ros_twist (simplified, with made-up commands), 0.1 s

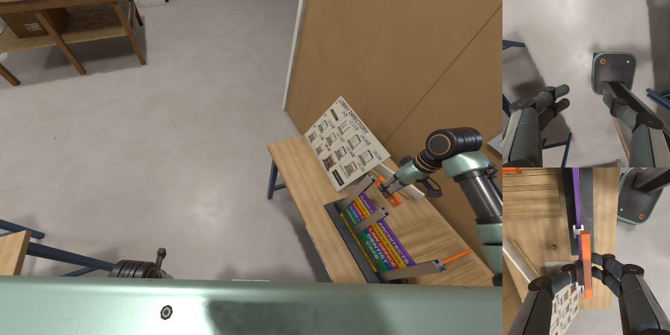R 426 -446 360, -1 4 -100, -34 94 4, 6, tips 0 -11 145, 12 12 146, -12 12 146. L 151 252 242, 0 3 -100, -4 -100 -3, 49, tips 0 34 146, 12 -32 146, -12 -32 146. Base. Camera 120 0 943, 55 1 -83, 2 -100 0

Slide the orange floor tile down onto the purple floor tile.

right_twist: {linear: {x: 0.051, y: -0.023, z: -0.025}, angular: {x: 0.05, y: 0.04, z: 0.01}}
right_gripper: {position: 0.000}
right_thumb: {thumb_x: 0.000, thumb_y: 0.000, thumb_z: 0.000}
right_index: {index_x: 0.000, index_y: 0.000, index_z: 0.000}
right_middle: {middle_x: 0.000, middle_y: 0.000, middle_z: 0.000}
left_twist: {linear: {x: 0.005, y: 0.000, z: -0.001}, angular: {x: 0.00, y: 0.00, z: 0.00}}
left_gripper: {position: 0.050}
left_thumb: {thumb_x: 0.000, thumb_y: 0.000, thumb_z: 0.000}
left_index: {index_x: 0.000, index_y: 0.000, index_z: 0.000}
left_middle: {middle_x: 0.000, middle_y: 0.000, middle_z: 0.000}
cmd_vel: {linear: {x: 0.000, y: 0.000}, angular: {z: 0.00}}
